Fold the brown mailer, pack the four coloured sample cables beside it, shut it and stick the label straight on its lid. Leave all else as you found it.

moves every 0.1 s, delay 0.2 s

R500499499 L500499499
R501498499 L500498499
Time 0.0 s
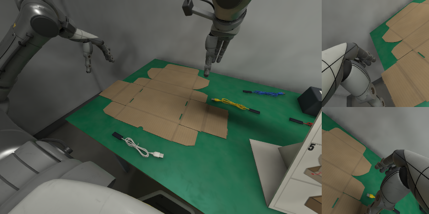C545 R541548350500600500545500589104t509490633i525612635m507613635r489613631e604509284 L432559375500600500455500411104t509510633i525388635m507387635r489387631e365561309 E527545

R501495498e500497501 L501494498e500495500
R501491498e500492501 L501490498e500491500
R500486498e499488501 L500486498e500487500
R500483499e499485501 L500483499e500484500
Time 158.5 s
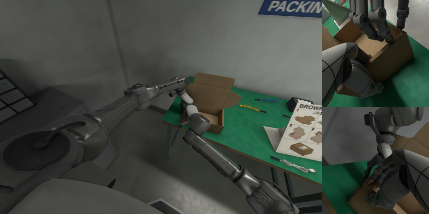C545 R540646376500592539501461592035t514524634i525574635m506577635r488577631e589626261 L543662401495600502413495549019t516468635i525433636m506433636r488432632e471587351 E527545

R519477468493501500500i501504500
R527483460491502500500i501504500
R534487459491503500500e531493481
R539490462492504501500e531493478
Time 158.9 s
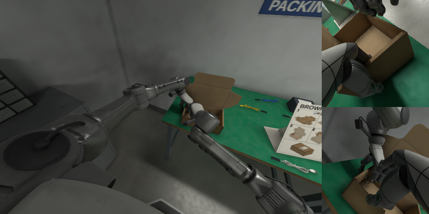C545 R546637367501595532503468595036t514524634i525575635m506577635r488577631e596623260 L543661400495600502413495548017t516466635i525433636m506433636r488432632e470587351 E527545

R544494467493505501500e530494475
R546497470494506501500e528494474
R548498472495507500500e527492473
R549499473495507500500
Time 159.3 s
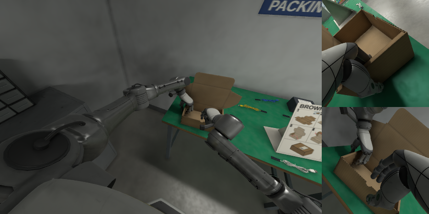C545 R563634351501598522509478597037t514524634i525577635m506577635r488577631e608621250 L543662400495600502413495548017t516466635i525433636m506433636r488432632e470587351 E527545

R549499474495507501500
R549499474495507501500
R549499474496507501500
R548499474496506500500
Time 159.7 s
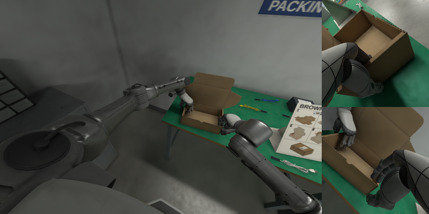C545 R584633340502599516520484597037t514524634i525577635m506577635r488577631e619618237 L543662400495600502413495549017t516466635i525433636m506433636r488432632e470587351 E527545

R548499474496506500500e522483470
R547499474496507501500
R548499474496507501500
R548499474495507501500
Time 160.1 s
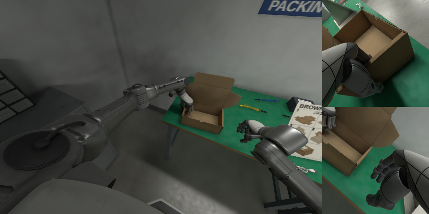C545 R605633329502600510529490595037t514524634i525577635m506577635r488577631e628613223 L543662400495600502413495548017t516466635i525433636m506433636r488432632e470587351 E527545

R548499475495507500500
R547500475496506500500
R548500476497505500500
R549502478498504500500
